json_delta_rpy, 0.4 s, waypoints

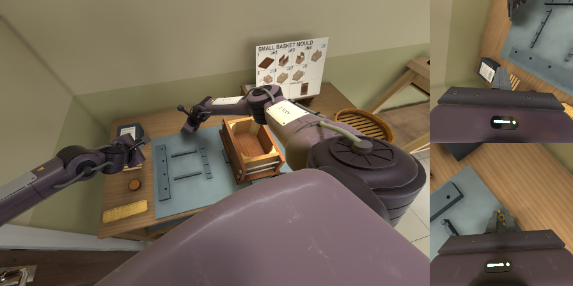R 681 -222 62, 46 32 -83, 58 -81 1, 14. L 583 2 227, 61 -34 -72, -77 -1 -64, 0. Base. Head -35 56. Camera 117 -41 778, 46 -32 -83, -57 -82 0

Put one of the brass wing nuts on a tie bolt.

{"right": {"position": {"x": -1.5, "y": -0.6, "z": 154.6}, "rotation": {"roll": 0.1, "pitch": 0.2, "yaw": 0.1}, "grip": 0.00}, "left": {"position": {"x": -1.7, "y": -0.7, "z": 6.0}, "rotation": {"roll": 0.1, "pitch": 0.1, "yaw": 0.0}}, "base": {"forward": 0.0, "left": 0.1, "turn_left": 0.0}, "head": {"pan": 0.2, "tilt": 0.0}}
